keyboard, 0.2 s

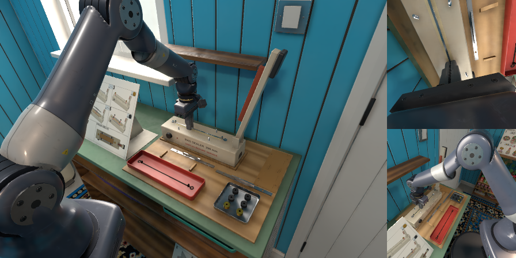R -44 508 720, 0 100 1, -56 1 -83, 3. Base. Camera 600, -3 59 81, 100 6 0

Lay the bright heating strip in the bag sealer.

> s1 z22
